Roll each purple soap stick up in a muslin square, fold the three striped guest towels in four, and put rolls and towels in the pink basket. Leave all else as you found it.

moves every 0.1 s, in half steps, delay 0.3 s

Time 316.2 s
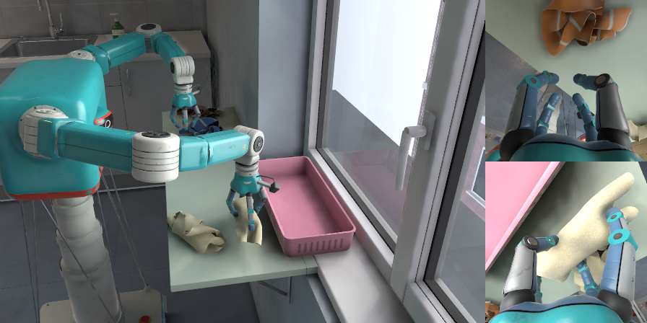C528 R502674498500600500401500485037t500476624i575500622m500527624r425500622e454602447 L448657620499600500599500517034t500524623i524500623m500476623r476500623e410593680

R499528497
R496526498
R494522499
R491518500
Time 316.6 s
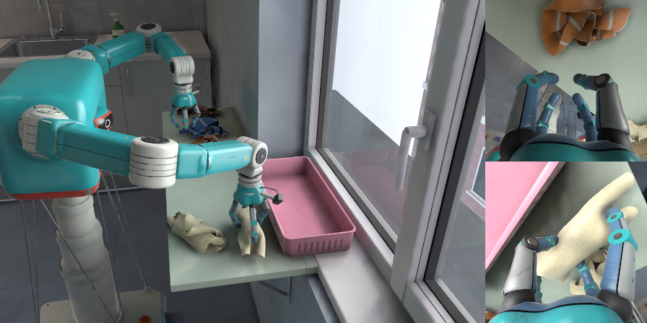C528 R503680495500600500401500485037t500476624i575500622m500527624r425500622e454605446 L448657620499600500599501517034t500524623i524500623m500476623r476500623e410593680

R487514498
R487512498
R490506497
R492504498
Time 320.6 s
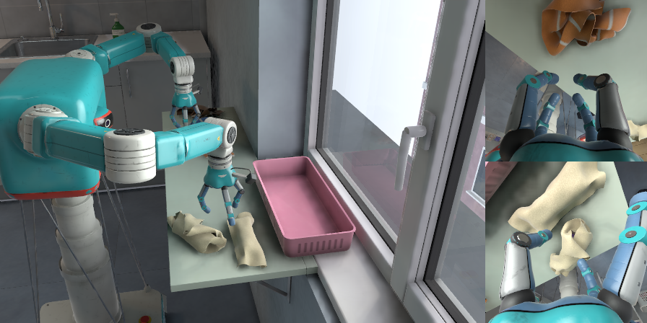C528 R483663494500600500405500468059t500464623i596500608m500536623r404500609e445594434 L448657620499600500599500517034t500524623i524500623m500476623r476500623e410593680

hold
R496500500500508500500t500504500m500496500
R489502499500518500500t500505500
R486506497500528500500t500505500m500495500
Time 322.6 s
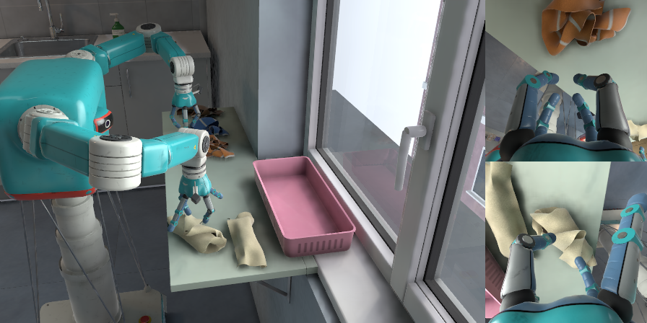C528 R468670492500600499426500567045t500471623i595500610m500529623r404500609e440595428 L448657620500600500599500517034t500524623i524500623m500476623r476500623e410593680

R487508498500518500500
R492510498500508500500
R494512499
R494512499
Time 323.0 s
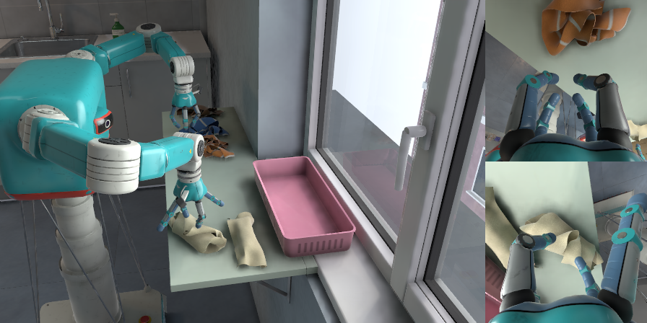C528 R465673492500600500442500582045t500471623i595500610m500529623r405500610e439597428 L448657620500600500599500517034t500524623i524500623m500476623r476500623e410593680

R494512499
R496512500
R496512500
R496512498
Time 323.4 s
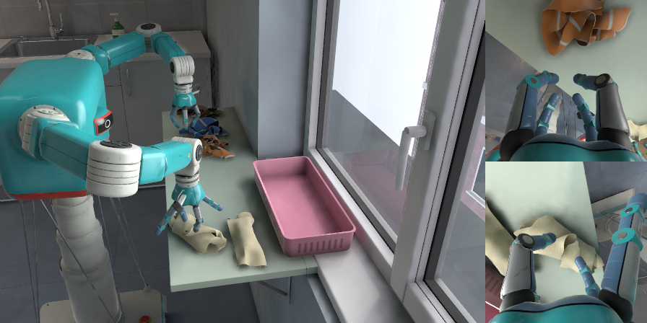C528 R464676491500600500443500582045t500471623i595500610m500529623r405500610e439598427 L448657620500600500599500517034t500524623i524500623m500476623r476500623e410593680

R496512498e502500501
R496512500
R496510500
R496508500
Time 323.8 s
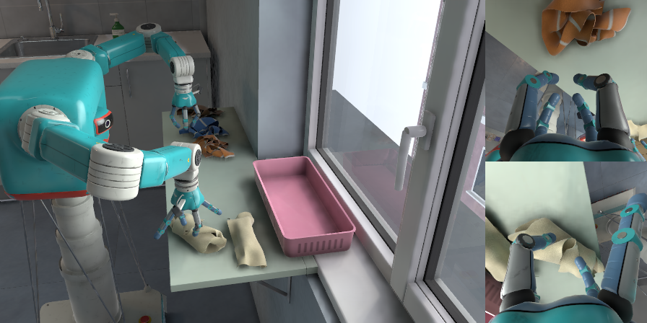C528 R463679491500600500443500582045t500471623i595500610m500529623r405500610e440599428 L448657619500600500599500517034t500524623i524500623m500476623r476500623e410593680

R498506499
hold
hold
hold
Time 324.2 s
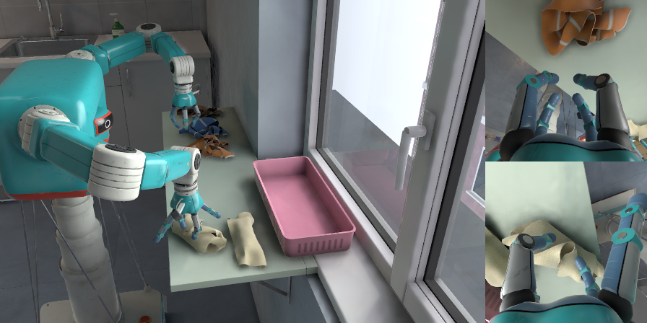C528 R463682491500600500443500582045t500471623i595500610m500529623r405500610e440600428 L448657620500600500599500517034t500524623i524500623m500476623r476500623e410593680

Rt500504500i501500499m500495500
hold
Rt500504500
Rt500504500i502500498m500495500
Rt500504500m500495500
Rt500504500m500495500
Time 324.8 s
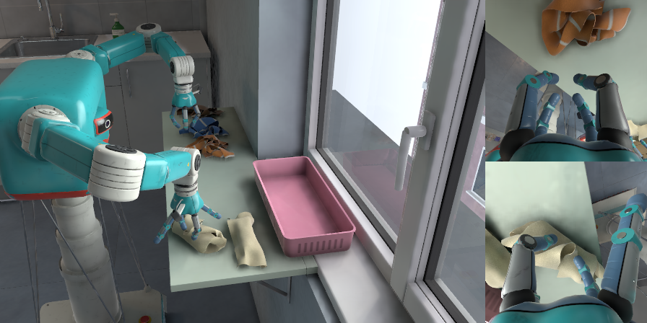C528 R463682491500600500443500582038t500474623i594500610m500526623r405500610e440600428 L448657620500600500599500517034t500524623i524500623m500476623r476500623e410593680

Rt500504500m500495500
Rt500504500m500495500
Rt500504500m500495500
Rt500504500m500495500
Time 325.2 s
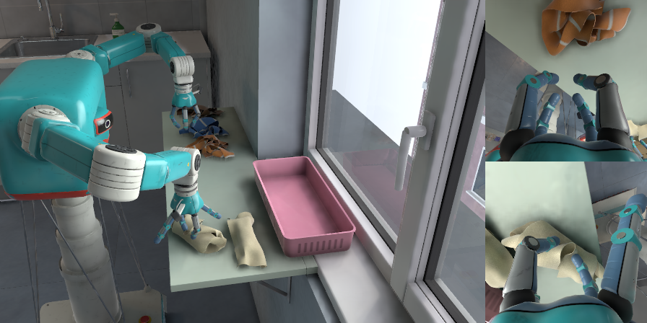C528 R463682491500600500443500582028t500479623i594500610m500520623r405500610e440600428 L448657620500600500599500517034t500524623i524500623m500476623r476500623e410593680

Rt500504500m500495500
Rt500504500m500495500
Rt500504500m500495500
Rt500504500m500494500
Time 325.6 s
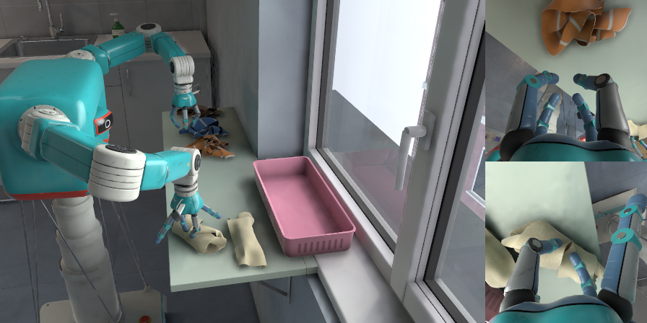C528 R463682491500600500443500582018t500484623i594500610m500515623r405500610e440600428 L448657620500600500599500517034t500524623i524500623m500476623r476500623e410593680

Rt500504500m500494499
Rt500505500m500494499
Rt500505500m500494499
Rt500505500m500495500
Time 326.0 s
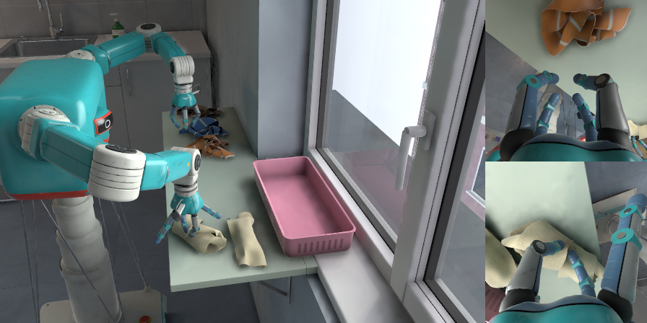C528 R463682491500600500443500582007t500489623i594500610m500510624r405500610e440600428 L448657620500600500599500517034t500524623i524500623m500476623r476500623e410593680

Rt500505500m500495502
Rt500506500m500494502
Rt500507499m500492500
Rt500508498m500493498
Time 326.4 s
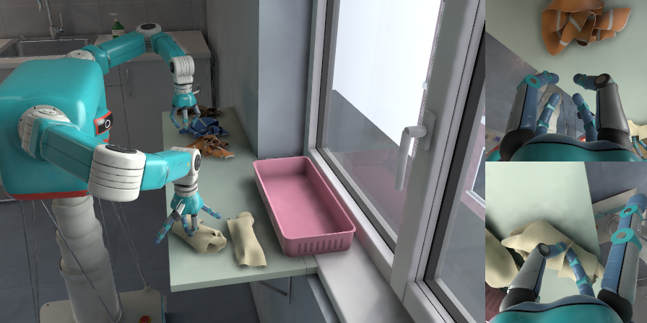C528 R463682491500600500443500582000t500492624i594500610m500506624r405500610e440600428 L448657620500600500599500517034t500524623i524500623m500476623r476500623e410593680

Rt500509495m500485493r499500499
Rt500518489i499500500m500471483r501500501
Rt500526481i497500503m500460471r504500503
R498498499t500527480i494500504m500459468r506500505
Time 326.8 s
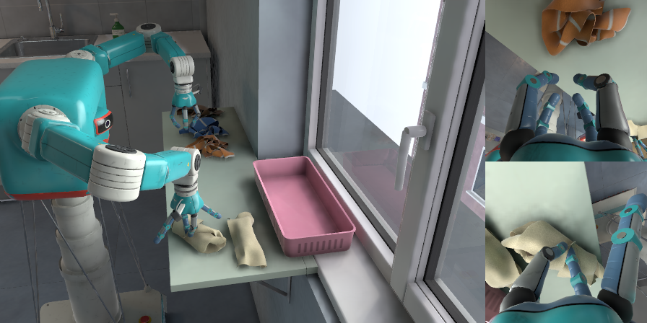C528 R463682491500600500443500582000t500494626i594500610m500506627r405500610e440600428 L448657620500600500599500517034t500524623i524500623m500476623r476500623e410593680

R499500497500502500500i495500504r506500505
R503498499501500498500i495500504m500462469r505500504
R501494503i494500504r505500503
Ri496500503
